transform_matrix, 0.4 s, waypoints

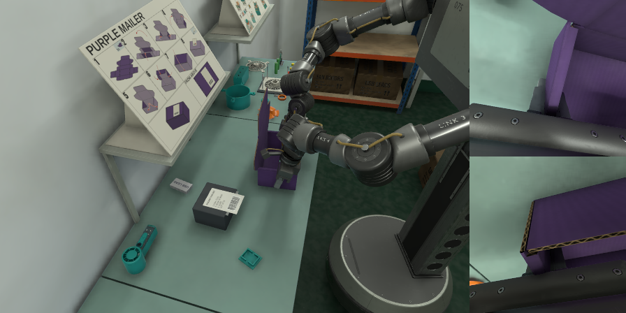R 527 -171 20, 23 -4 -97, 21 98 1, 9. L 572 34 26, 25 -4 -97, -21 -98 -1, 10. Base. Camera 670 771 841, 5 -73 -68, -100 -2 -5
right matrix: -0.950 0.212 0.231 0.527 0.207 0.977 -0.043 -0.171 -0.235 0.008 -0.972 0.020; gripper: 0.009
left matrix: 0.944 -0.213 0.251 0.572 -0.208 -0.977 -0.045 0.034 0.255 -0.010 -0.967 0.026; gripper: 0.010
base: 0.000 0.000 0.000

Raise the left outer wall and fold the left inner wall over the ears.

right matrix: -0.951 0.212 0.224 0.529 0.207 0.977 -0.048 -0.172 -0.229 0.001 -0.973 0.018; gripper: 0.000
left matrix: 0.946 -0.213 0.246 0.574 -0.207 -0.977 -0.048 0.033 0.251 -0.006 -0.968 0.027; gripper: 0.009
